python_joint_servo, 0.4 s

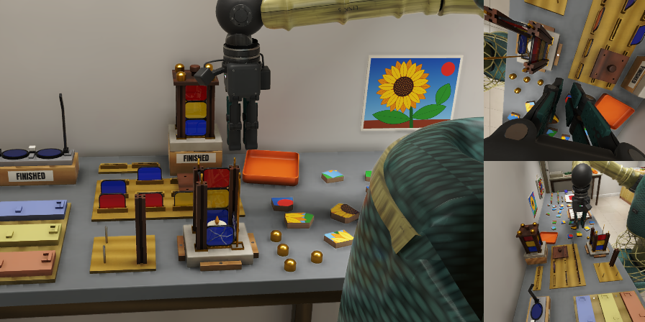R joints 117 11 77 95 116 83 -8, 655 169 973, 0 -4 -100, 100 -4 0, 17. Torso joints 481. Base. Camera -481 383 1426, 90 -17 -40, -17 -98 3
arm.servo_j([2.051, 0.188, 1.347, 1.659, 2.027, 1.457, -0.146])
arm.gripper.move(0.017)
torso.move(0.481)
base.move(0.000, 0.000, 0.000)

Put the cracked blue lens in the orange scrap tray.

arm.servo_j([2.136, 0.158, 1.400, 1.766, 2.112, 1.494, -0.022])
